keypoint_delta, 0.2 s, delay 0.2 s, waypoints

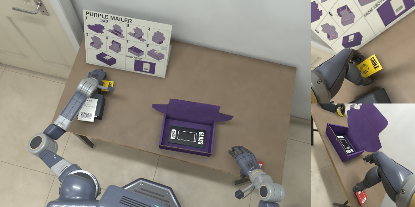R 334 1344 178, -5 99 13, -37 -14 92, 96, tips 15 -11 123, 21 102 125, 4 104 125, -13 105 122, -28 101 104. L -285 1484 599, -1 100 -2, -14 -2 -99, 73, tips 15 -3 124, 21 -91 126, 4 -92 125, -12 -91 122, -27 -88 109. Base. Camera 2279, -1 95 32, 100 1 0

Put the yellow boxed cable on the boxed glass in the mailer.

R500500500t499500500i500502500m500500500r500499500l500502500 L500501501501500511497501485t500492500i500505500m500508500r500509500l499503500 B500500501
